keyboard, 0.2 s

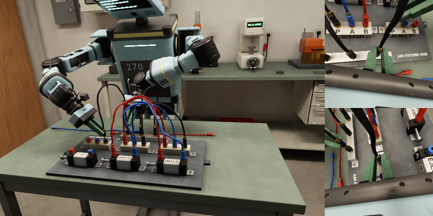R -262 387 836, 70 70 -15, -21 1 -98, 12. L -170 389 918, -34 71 -62, -88 -1 47, 12. Base. Camera 478, -2 34 94, 100 6 0

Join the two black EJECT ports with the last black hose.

R> a1 f7 x12 L> f7 x12
